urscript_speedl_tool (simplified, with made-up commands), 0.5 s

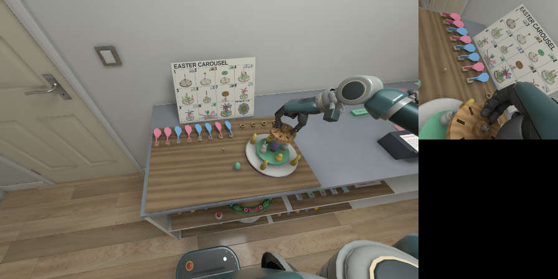R 281 421 390, 0 100 0, -74 0 67, 34, tips 15 21 124, 24 70 125, 6 70 125, -10 40 65, -21 38 57. Base. Camera 618, 0 78 62, 100 0 0

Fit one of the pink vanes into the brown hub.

speedl(in_tool([0.034, 0.138, -0.027, 0.00, 0.01, -0.51]), a=5)
rq_move(172)
set_thumb([0.002, 0.005, 0.000])
set_index([0.000, 0.000, 0.000])
set_middle([0.000, 0.000, 0.000])
set_ring([0.000, 0.000, 0.000])
set_little([-0.002, 0.002, 0.003])
set_base([0.000, 0.000, 0.000])
